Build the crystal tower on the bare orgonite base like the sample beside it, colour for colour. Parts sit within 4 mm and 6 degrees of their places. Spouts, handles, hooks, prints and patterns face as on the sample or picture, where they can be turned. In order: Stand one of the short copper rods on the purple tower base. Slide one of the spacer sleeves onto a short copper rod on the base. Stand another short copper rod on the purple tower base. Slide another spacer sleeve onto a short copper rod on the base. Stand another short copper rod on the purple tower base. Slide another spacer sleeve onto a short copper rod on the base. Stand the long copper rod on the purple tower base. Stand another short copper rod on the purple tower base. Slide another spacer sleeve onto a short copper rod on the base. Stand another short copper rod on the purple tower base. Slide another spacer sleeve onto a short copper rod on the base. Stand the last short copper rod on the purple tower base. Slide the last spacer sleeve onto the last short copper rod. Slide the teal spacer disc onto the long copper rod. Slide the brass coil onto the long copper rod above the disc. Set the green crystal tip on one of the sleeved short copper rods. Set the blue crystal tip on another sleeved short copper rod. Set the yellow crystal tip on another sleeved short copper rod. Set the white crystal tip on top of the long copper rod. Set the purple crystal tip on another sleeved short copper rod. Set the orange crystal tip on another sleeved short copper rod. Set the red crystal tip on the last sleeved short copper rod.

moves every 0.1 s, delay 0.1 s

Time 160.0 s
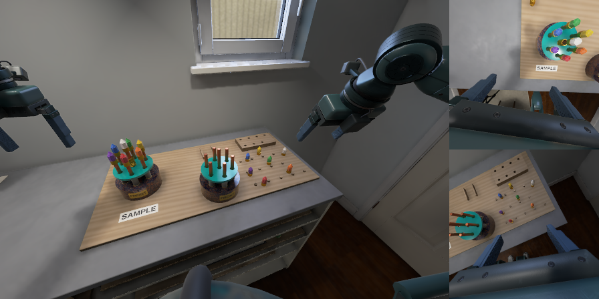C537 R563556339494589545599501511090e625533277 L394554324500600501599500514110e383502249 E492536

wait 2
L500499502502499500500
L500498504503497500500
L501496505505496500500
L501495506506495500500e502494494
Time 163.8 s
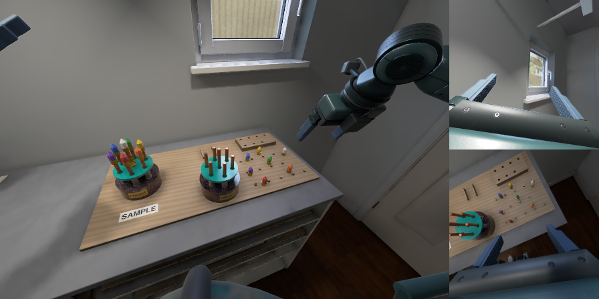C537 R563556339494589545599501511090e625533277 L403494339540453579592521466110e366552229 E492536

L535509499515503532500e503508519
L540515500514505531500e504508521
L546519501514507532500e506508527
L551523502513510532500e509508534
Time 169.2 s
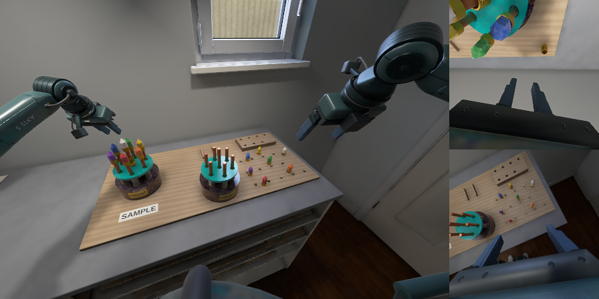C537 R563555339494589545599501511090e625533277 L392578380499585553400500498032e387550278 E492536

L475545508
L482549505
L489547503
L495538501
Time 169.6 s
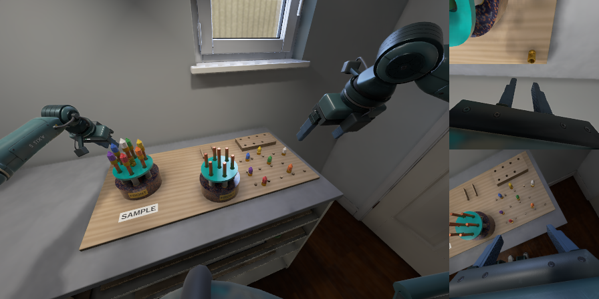C537 R563555339494589545599501511090e625533277 L382597382499585553400500498032e389556279 E492536

L499526500
L500513500
hold
hold
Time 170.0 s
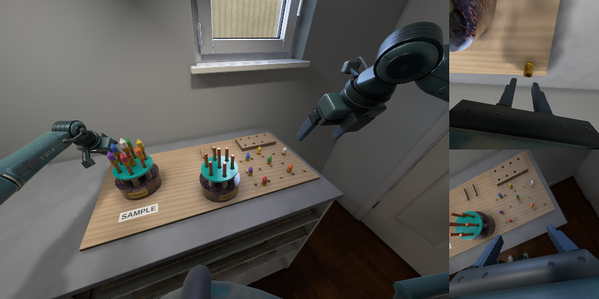C537 R563555339494589545599501511090e625533277 L382607383499585553400500497032e391561279 E492536

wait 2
L497504501
L496510502500499500500
L497516503
L499518502
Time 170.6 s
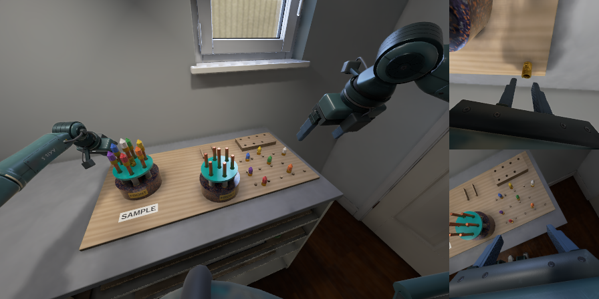C537 R563555339494589545599501511090e625533277 L381609383498585553400500497032e392562280 E492536

L499517500
L499514500
L500508500
hold
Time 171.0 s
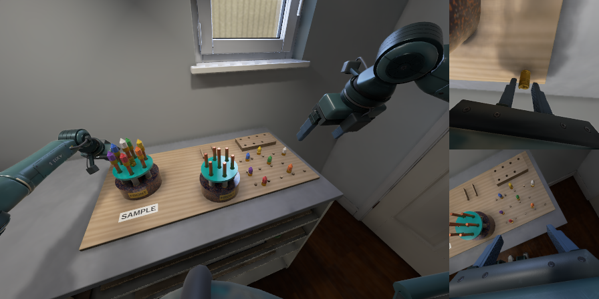C537 R563555339494589545599501511090e625533277 L380615383498585553400500497032e393564280 E492536

hold
L500500500500500500483
hold
hold
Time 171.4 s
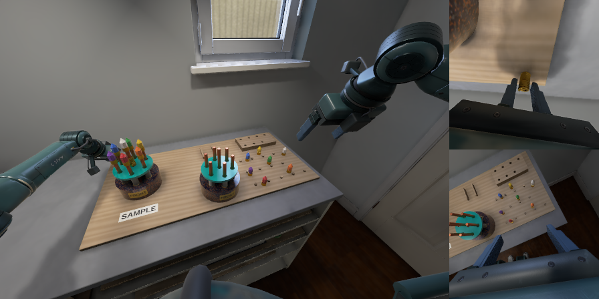C537 R563555339494589545599501511090e625533277 L380616383498585553400500497024e393565280 E492536

hold
hold
L500500500500500500493
L500500500500500500504
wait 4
L500490500
L500479500
L502464500
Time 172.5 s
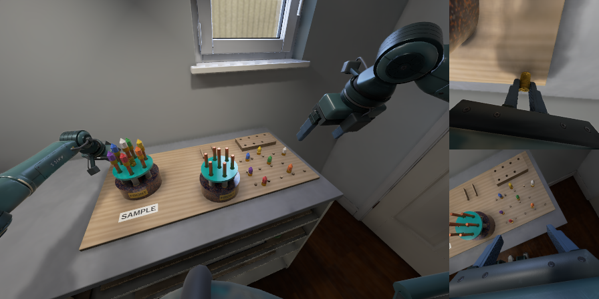C537 R563555339494589545599501511090e625533277 L380615383498585553400500497020e393564280 E492536

L504454499500501500500
L508448497
L513447496500502500500
L519449494500503500500
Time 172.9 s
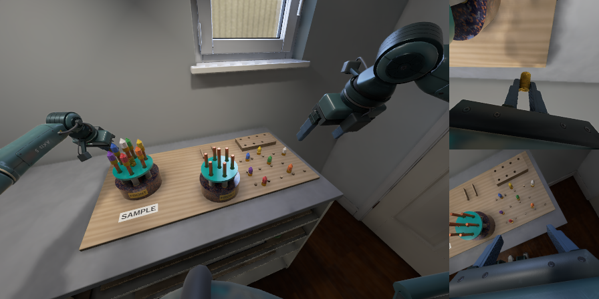C537 R563555339494589545599501511090e625533277 L382597383499585553400500497020e390557279 E492536

L526451492500504500500
L533457490500505500500
L539463488500506500500
L545470487500507500500
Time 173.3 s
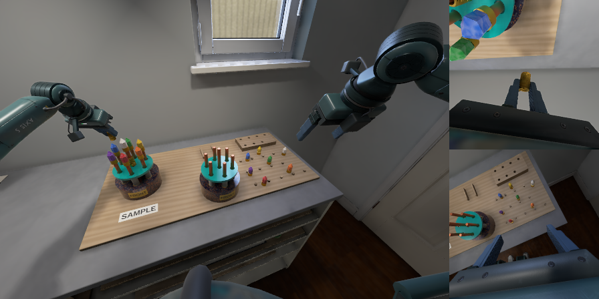C537 R563555339494589545599501511090e625533277 L392577380501585553400500503020e387550278 E492536

L549477486499508500500
L552484485499508499500
L554490484500508499500
L555496483500508500500
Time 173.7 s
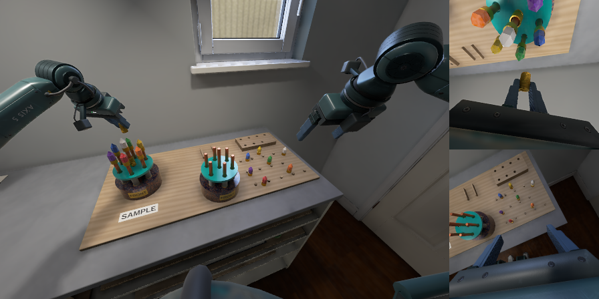C537 R563555339494589545599501511090e625533277 L413566374507585553401500513020e388548279 E492536

L555499483500509500500
L555502484499509500500
L554502484499509499500
L554503483500508500500
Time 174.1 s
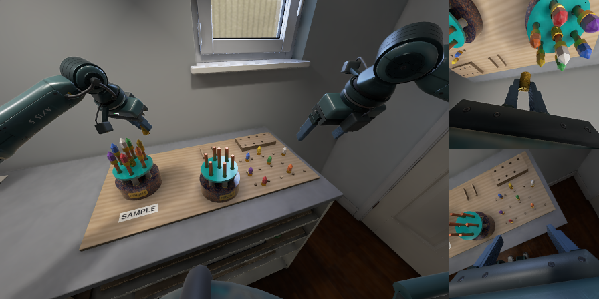C537 R563555339495589545599501511090e625533277 L436565367513585552403499525020e390548281 E492536

L554502483500508500500
L555502483500508500500
L555502484500509499500
L555502484500509499500
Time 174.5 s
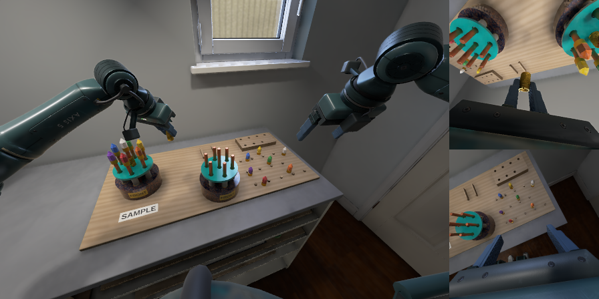C537 R563555339495589545599501511090e625533277 L459566360519585550407499536020e397549287 E492536

L554502484500508500500
L552502484500508500500
L548502484500507500500
L539501487500506500500
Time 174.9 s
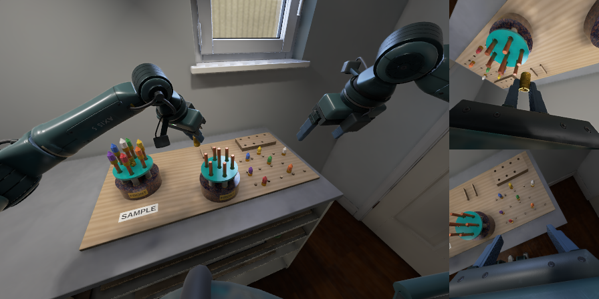C537 R563555339495589545599501511090e625533277 L482567353525585547412500548020e408549294 E492536

L527501492500504500500
L513501496
L504500499
hold
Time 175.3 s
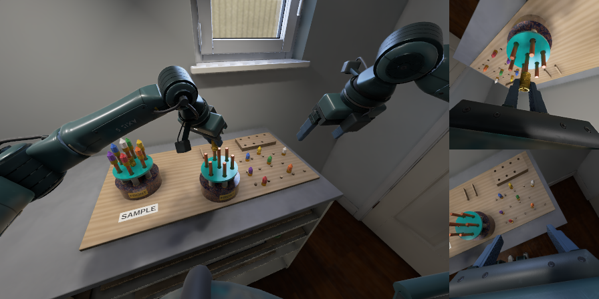C537 R563555339494589545599501511090e625533277 L494568350528585545415499553020e415549297 E492536

hold
L503501506
L506502512
L507505513
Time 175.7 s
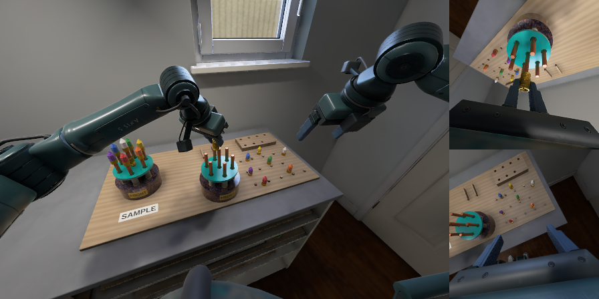C537 R563555339495589545599501511090e625533277 L495568351528585545415500553020e416549297 E492536

L505507509
L502508504
L501508501
hold
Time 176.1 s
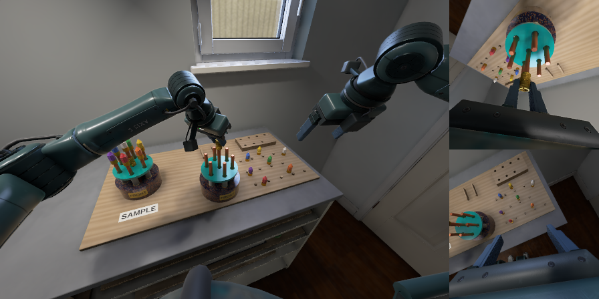C537 R563555339494589545599501511090e625533277 L497571354528585545415500553020e418550298 E492536

L500502500
hold
hold
L500507500
L500516500
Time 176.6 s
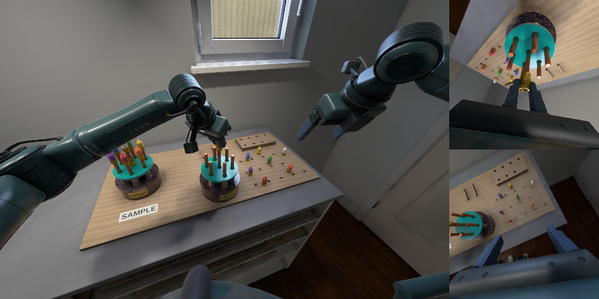C537 R563555339494589545599501511090e625533277 L497572354528585545415500553020e418550298 E492536

L500526499
L500530499
L500532500
L500528500
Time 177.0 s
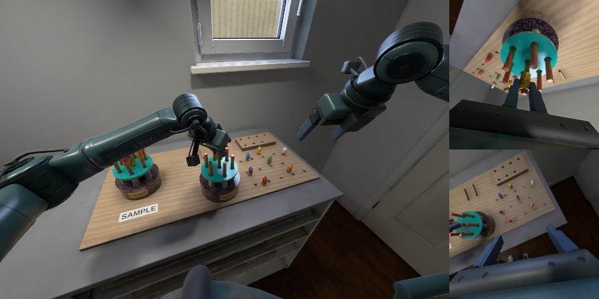C537 R563555339494589545599501511090e625533277 L497583354528585545415499553020e417555297 E492536

L500521500
L500513500
L500506500
hold
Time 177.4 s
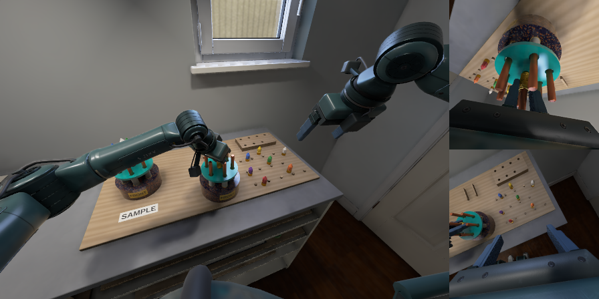C537 R563555339494589545599501511090e625533277 L497590355528585545415499553020e416560296 E492536

hold
L500502499
L500500500
hold
L500500500500500500510
L500500499500501500507
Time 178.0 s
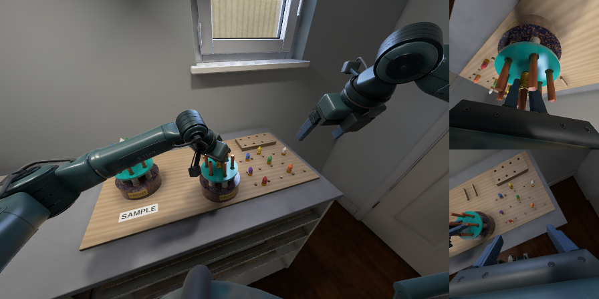C537 R563555339494589545599501511090e625533277 L497590355528585545415499553020e416560296 E492536

hold
L500499500
hold
hold
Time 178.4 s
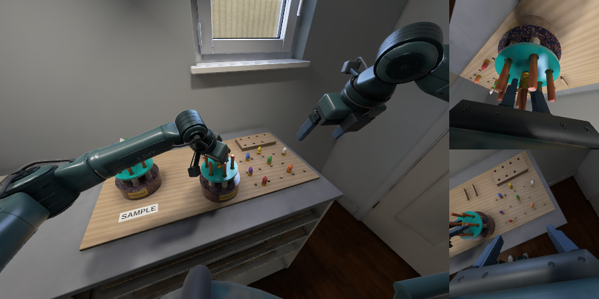C537 R563555339494589545599501511090e625533277 L497590354528585545416499554027e416560296 E492536

hold
L500491500
L500480500
L498466500500499500500
L495457498500498500540
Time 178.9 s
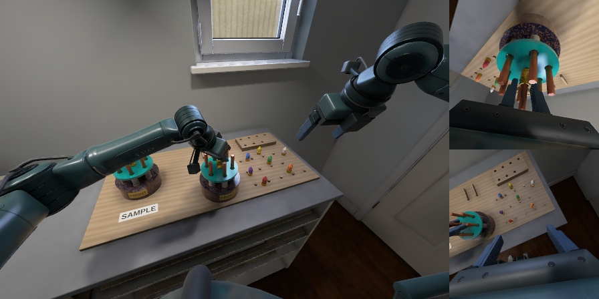C537 R563555339494589545599501511090e625533277 L497584354528585545415499553027e417556297 E492536

L485453494499496500540
L474457490499494500540
L463467486499491500540
L455479482499489501540
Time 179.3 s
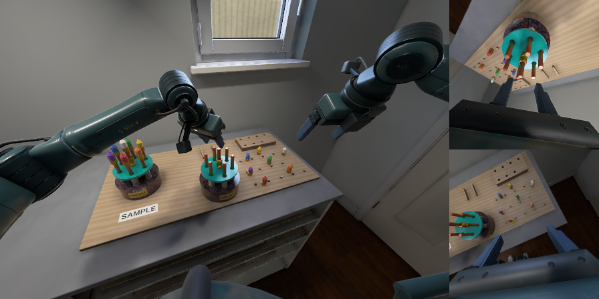C537 R563555339494589545599501511090e625533277 L491568352526585546413500549049e413549296 E492536

L450488479498488501532
L448493479498488500500
L448496478498487500500
L448497478498487501500
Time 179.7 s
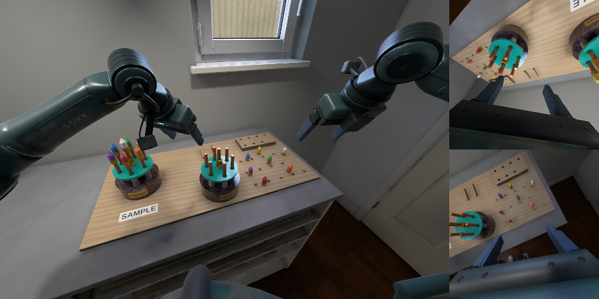C537 R563555339494589545599501511090e625533277 L471561343518586548406501534085e399546289 E492536

L448496478498487501500
L448496479498487501500
L448497479498487500500
L449496478498487500500
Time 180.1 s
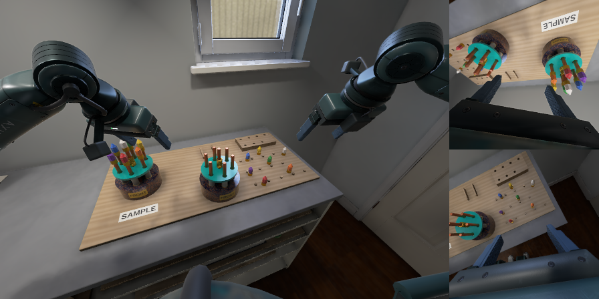C537 R563555339494589545599501511090e625533277 L446559333507587549401501513090e382546273 E492536

L448496478498487501500
L449495478498487501500
L450495479498488501500
L454496481498489500500
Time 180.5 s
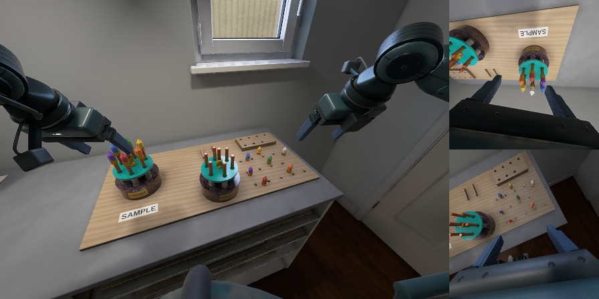C537 R563555339494589545599501511090e625533277 L427557325499588547400501496090e374545260 E492536

L464497485498491500500
L475498489499494501500
L487499494499497501500
hold
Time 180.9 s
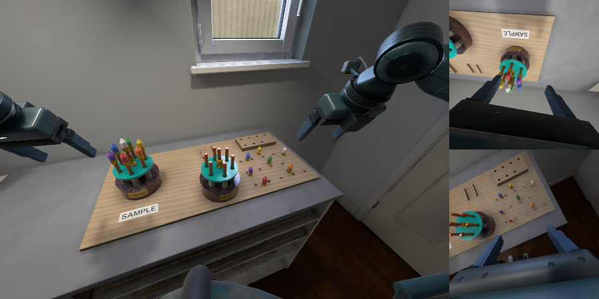C537 R563555339494589545599501511090e625533277 L412556318493589545401500483090e369545248 E492536

hold
hold
hold
R498506506500499500500
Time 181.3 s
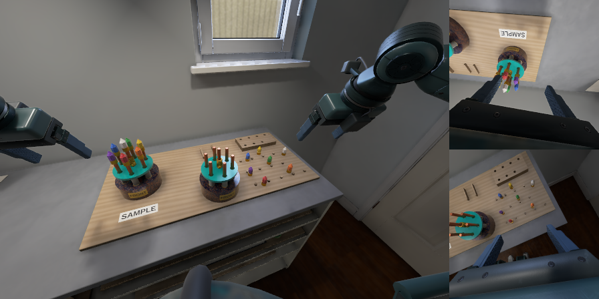C537 R563555339494589545599501511090e625533277 L410556317492589544402500482090e369544247 E492536

R497513513501498500500
R495522522501496500500
R493528529501495501460
R492533533502494501460
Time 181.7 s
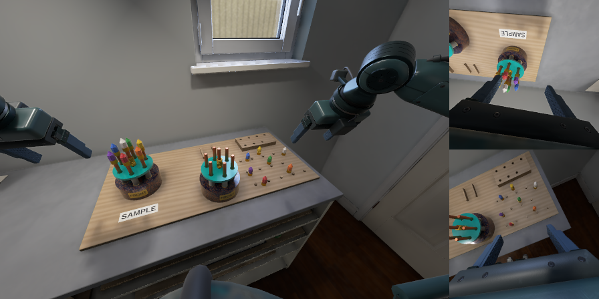C537 R561564348492589546599501516088e623535280 L410556317492589545402500482090e369544247 E492536

R491535535502494501460
R491536536502494500460
R491536537502494500462e488505518
R491536537502494501500e487506518
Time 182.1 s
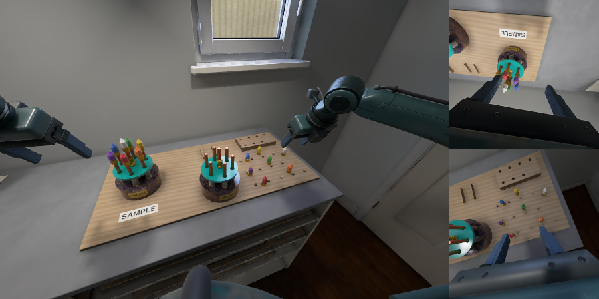C537 R558577361488588547597501523056e620538285 L410556317492589545402500482090e369544247 E492536

R491536537503493501500
R491536536503493501500
R491535536502494500500
R491533535502495500500
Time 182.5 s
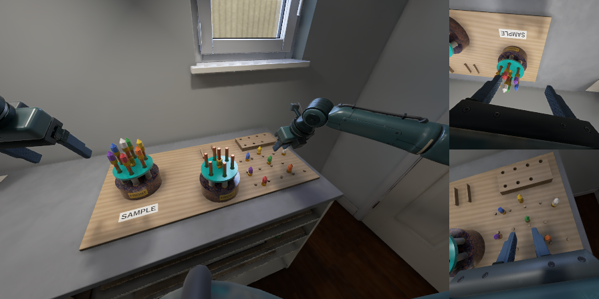C537 R554593378483586548594500533032e612543296 L410556317492589545402500482090e369544247 E492536

R491530532502495501500
R494524525502495501500
R496516518
R498508509
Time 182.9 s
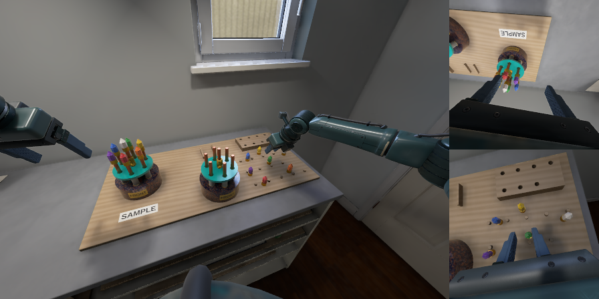C537 R551603388480585548592500539032e606548301 L410556317492589544402500482090e369544247 E492536

hold
R500500500
hold
R500501500500499500500
R502505499
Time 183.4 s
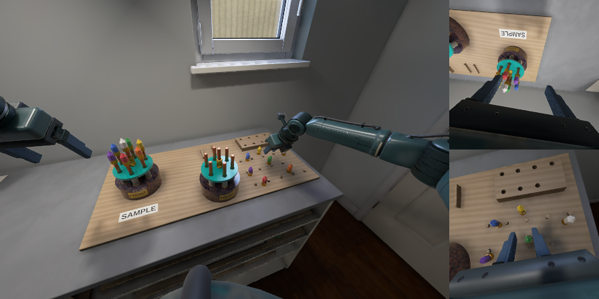C537 R551605390479585549592500539032e605549302 L410556317492589545402500483090e369544247 E492536

R504510498
R503516499
R501519499
R500519499
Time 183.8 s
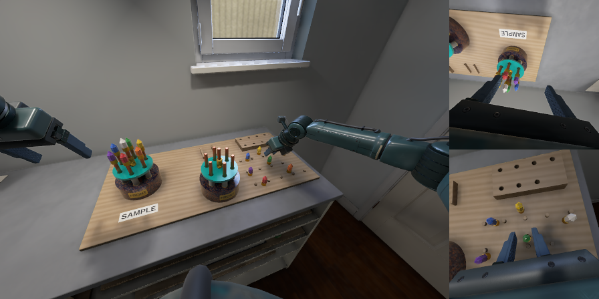C537 R552608389479585548592500540032e605550302 L410556317492589544402500482090e369544247 E492536

R500514500
R500508500
hold
hold
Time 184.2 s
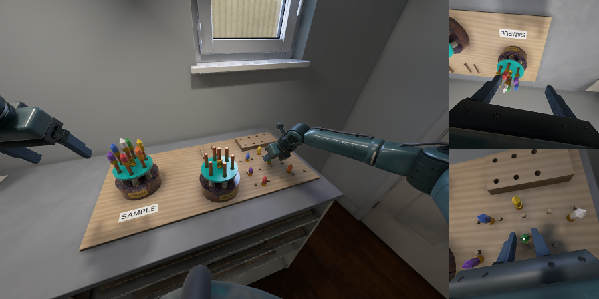C537 R552615389479585548592500540032e604553302 L410556317492589544402500482090e369544247 E492536

R500500500500500500479
hold
hold
hold
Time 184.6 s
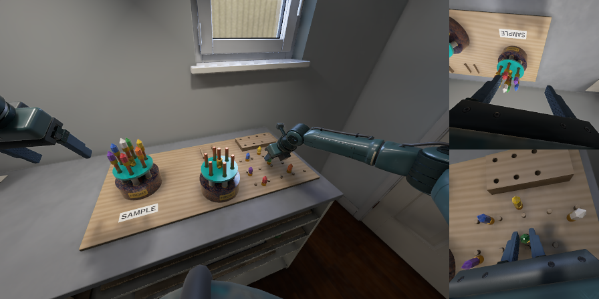C537 R552615389479585548592500540017e604553302 L410556317492589544402500482090e369544247 E492536

hold
hold
R500500500500500500494
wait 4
R500492500
R500482500e503491498
R498468499e504485498
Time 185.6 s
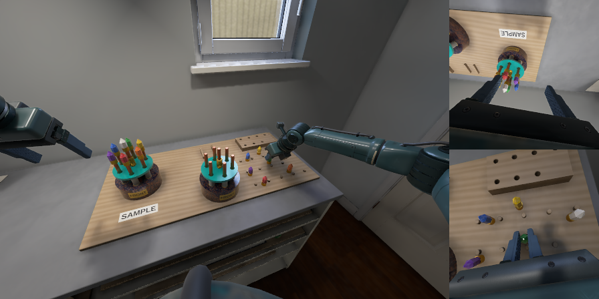C537 R552613389479585548592500540015e604553302 L410556317492589544402500482090e369544247 E492536

R494460497e504482498
R486456494e500482502
R477457490500499500500e498484502
R469462486e493485505
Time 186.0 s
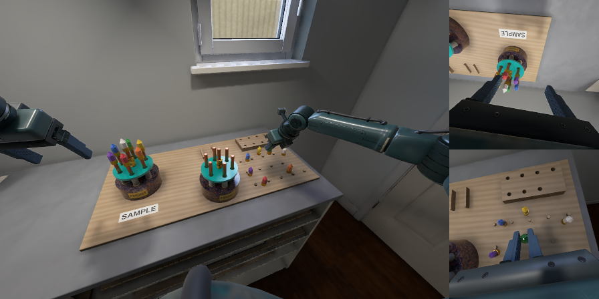C537 R548596387479585548592500540015e605546302 L410556317492589544402500482090e369544247 E492536

R464468483e491486507
R460475481e486488510
R457478480e485488510
R457481479
